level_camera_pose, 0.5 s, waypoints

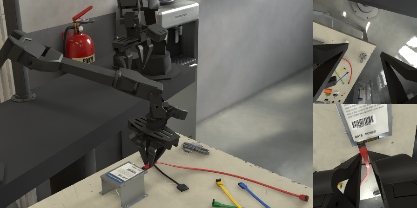R -25 657 1105, -9 100 2, -72 -8 69, 13. L -67 492 1371, 6 100 0, 59 -4 81, 66. Camera 727, -1 41 91, 100 1 0
R494664526491600502428492569013 L483623593506600500559496581066

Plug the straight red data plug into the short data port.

R493664525490600501428492569003
